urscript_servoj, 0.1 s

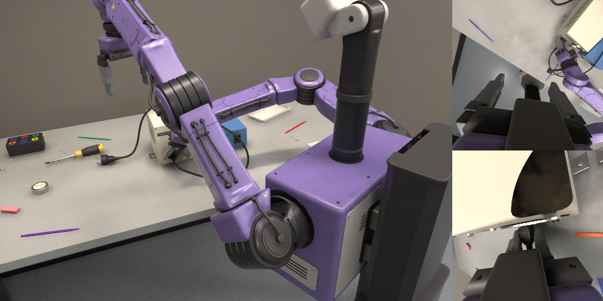R joints 108 15 71 83 -87 -59 124, 646 37 46, 59 25 -77, -35 -78 -51, 28. L joints 143 0 20 29 51 -152 75, 560 187 355, 0 0 -100, 0 -100 0, 94. Torso joints 591. Base. Camera -251 614 647, 64 -59 -49, -69 -72 -4
servoj([1.8873, 0.2614, 1.2332, 1.4454, -1.5102, -1.0378, 2.1723]) # right
rq_move(179) # right
servoj([2.4918, -0.0014, 0.3496, 0.5119, 0.8851, -2.6598, 1.3008]) # left
rq_move(0) # left
set_torso([0.591])
set_base([0.000, 0.000, 0.0000])

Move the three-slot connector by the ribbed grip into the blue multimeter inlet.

servoj([1.9166, 0.2648, 1.2244, 1.5220, -1.5124, -1.0499, 2.2419]) # right
rq_move(254) # right
servoj([2.5097, 0.0044, 0.3471, 0.5394, 0.8657, -2.6329, 1.2795]) # left
set_base([0.000, 0.000, -0.0002])
